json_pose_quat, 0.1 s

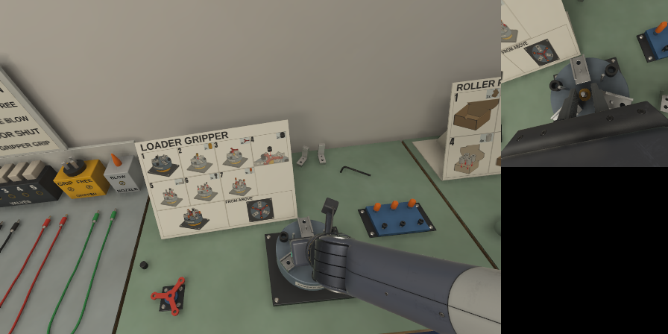R 446 247 119, 56 2 -83, 4 -100 1, 28. Base. Camera 173 343 683, 69 4 -72, -4 -99 -10
{"arm": {"position": [0.446, 0.247, 0.119], "rotation": [0.003, -0.957, -0.018, -0.291], "gripper": 0.028}, "base": [0.000, 0.000, 0.000]}

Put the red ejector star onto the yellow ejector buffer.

{"arm": {"position": [0.446, 0.246, 0.121]}}
